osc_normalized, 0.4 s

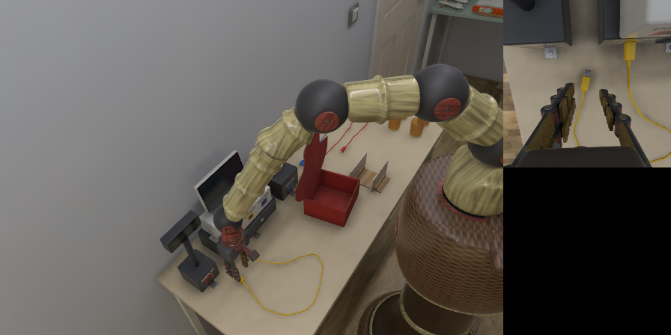R 664 219 898, 5 -2 -100, -35 -94 0, 40. Base. Camera 304 758 1954, 31 -65 -69, -94 -30 -13

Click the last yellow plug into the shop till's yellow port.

[0.004, 0.025, -0.087, -0.002, 0.003, -0.190, 0.56, 0.000, 0.000, 0.000]
